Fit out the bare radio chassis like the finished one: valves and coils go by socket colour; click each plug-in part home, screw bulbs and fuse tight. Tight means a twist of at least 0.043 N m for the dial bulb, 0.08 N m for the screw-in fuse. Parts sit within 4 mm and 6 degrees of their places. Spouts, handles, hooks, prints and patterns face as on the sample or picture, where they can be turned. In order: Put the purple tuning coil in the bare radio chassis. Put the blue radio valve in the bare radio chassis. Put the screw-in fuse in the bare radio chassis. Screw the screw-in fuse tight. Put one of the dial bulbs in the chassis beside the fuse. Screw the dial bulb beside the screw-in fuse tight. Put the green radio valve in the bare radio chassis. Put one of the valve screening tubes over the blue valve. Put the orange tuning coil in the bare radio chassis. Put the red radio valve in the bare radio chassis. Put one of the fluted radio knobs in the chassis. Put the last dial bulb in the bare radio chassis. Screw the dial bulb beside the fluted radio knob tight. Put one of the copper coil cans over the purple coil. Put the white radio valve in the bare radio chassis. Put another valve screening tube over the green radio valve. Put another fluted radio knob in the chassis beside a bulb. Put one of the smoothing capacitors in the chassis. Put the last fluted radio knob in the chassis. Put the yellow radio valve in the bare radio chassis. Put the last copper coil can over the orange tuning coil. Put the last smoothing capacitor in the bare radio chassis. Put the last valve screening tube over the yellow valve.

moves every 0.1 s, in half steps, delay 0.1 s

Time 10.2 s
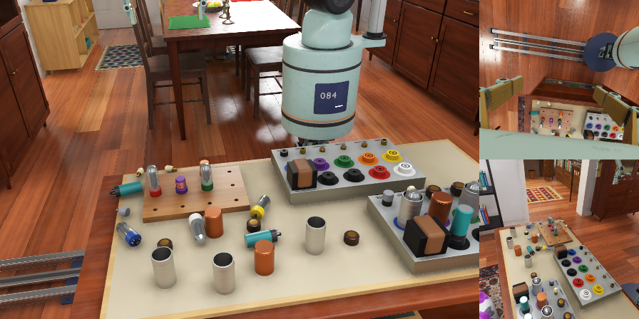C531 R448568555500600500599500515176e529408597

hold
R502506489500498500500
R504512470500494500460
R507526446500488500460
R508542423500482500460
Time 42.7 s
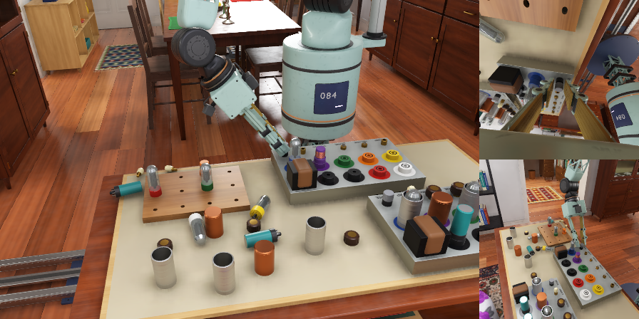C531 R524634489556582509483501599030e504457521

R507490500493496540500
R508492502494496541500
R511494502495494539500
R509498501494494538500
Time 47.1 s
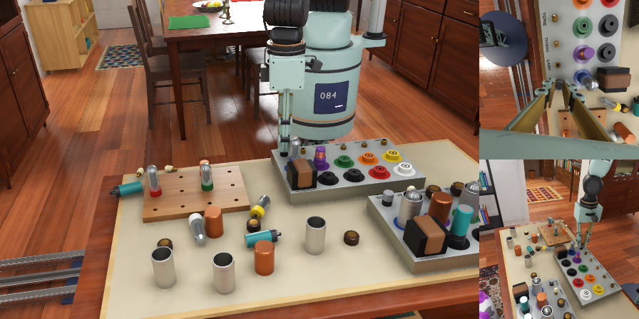C531 R527633489500600500487500401020e540436525

R502502501499578497500
R502502501499580497500
R501502503502580501500
R502502501502578501500
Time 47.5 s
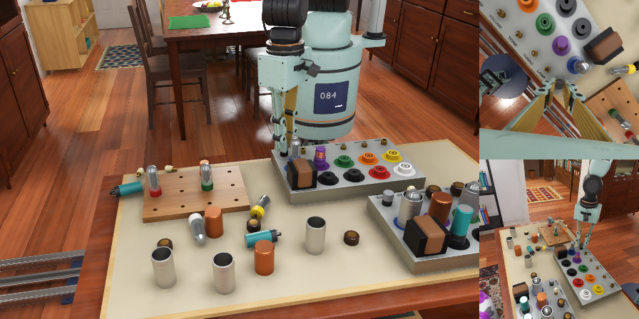C531 R527633489500600500433500426020e540436525

R502502501499576497500
R502502501499578497500
R502502501502580501500
R502502501500580500500
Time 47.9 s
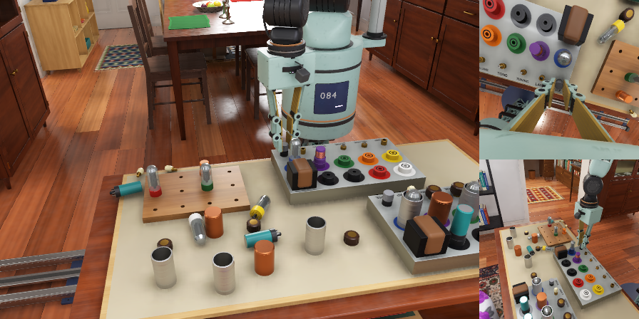C531 R528633489500600500403500477020e540436525

R502502501499564497500
R502502501500532500500
hold
hold
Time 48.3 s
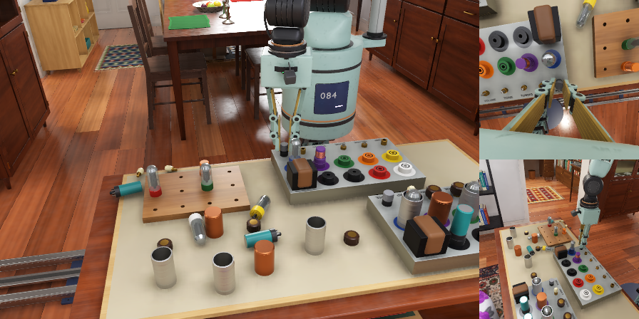C531 R528633489499600500401500514020e540436525

R502502501501500498510
R502502501501500498509
hold
hold
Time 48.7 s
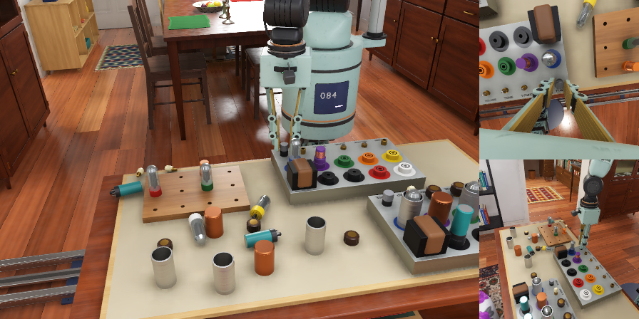C531 R528633490500600500401501514030e540436525

R498500499500494500500
R498500499500468500500
R500500500500438500500
R500500500500422500500
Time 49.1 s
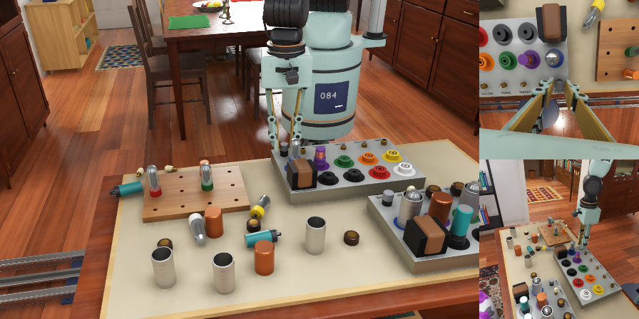C531 R528633490501600500400501497030e540437525

R500500500500418500500
R500500500500418500500
R500500500499420502500
R500500500499420502500
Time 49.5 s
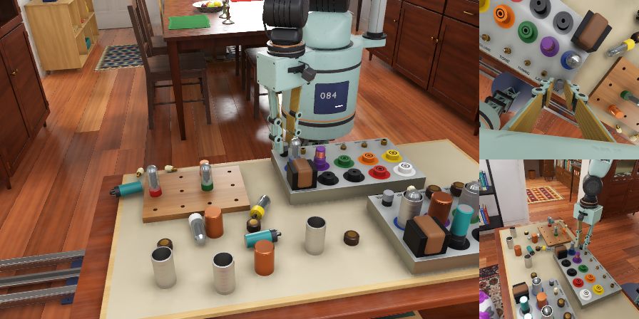C531 R528633490501600500421500439030e540437524

R500500500500420500500
R500500500500420500500
R500500500500420500500
R500500500500420500500
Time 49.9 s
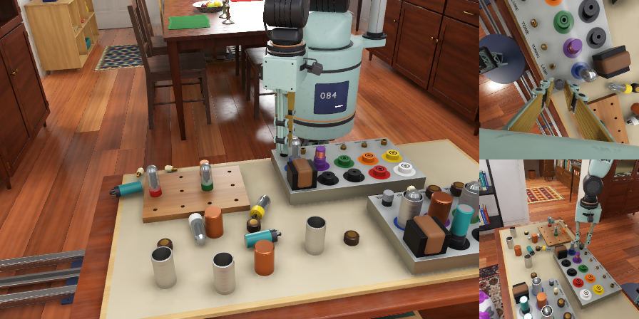C531 R528633490500600500471500404030e540437524

R500500500500420500500
R500500500500420500500
R500500500500420500500
R500500500500420500500
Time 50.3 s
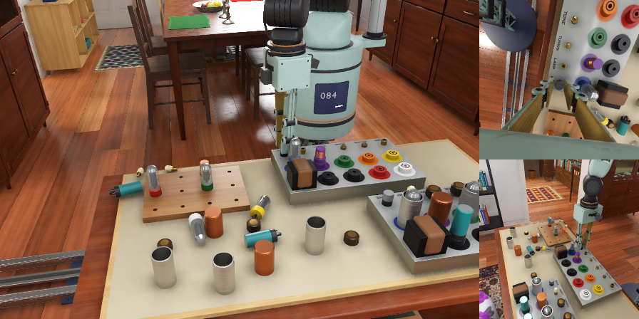C531 R528633490500600500532500405030e540437524

R500500500500420500500
R500500500500420500500
R500500500500420500500
R500500500499420502500
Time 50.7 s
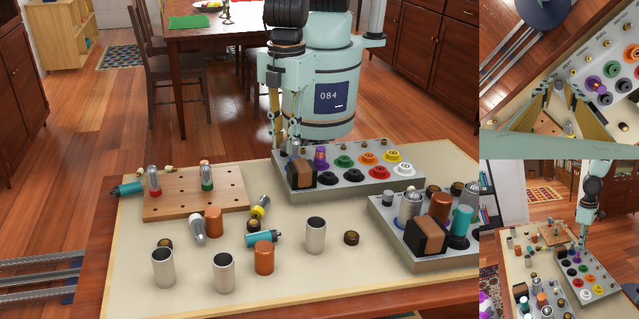C531 R528633490501600500581500442030e540437524

R500500500499420502500
R500500500500420500500
R500500500500420500500
R500500500500420500500
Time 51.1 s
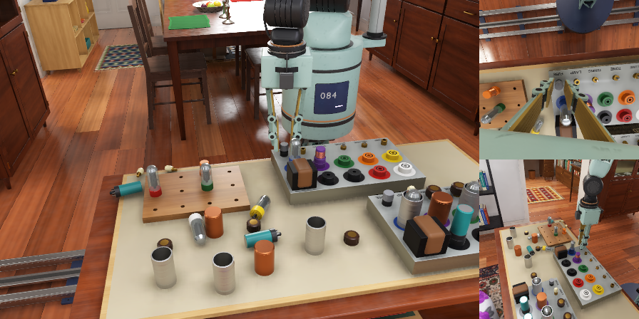C531 R528633490500600500600500500030e540437524

R500500500500420500500
R500500500500420500500
R500500500500420500500
R500500500500420500500
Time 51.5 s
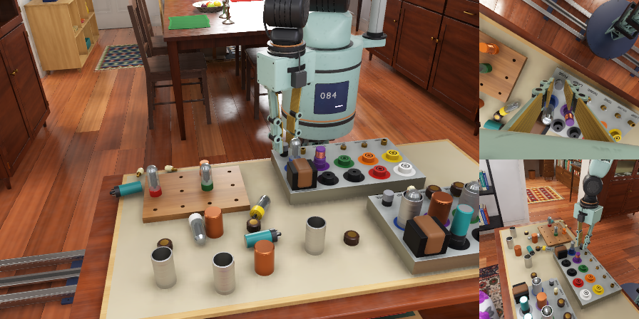C531 R528633490500600500581500558030e540437524

R500500500500420500500
R500500500500420500500
R500500500500420500500
R500500500500420500500
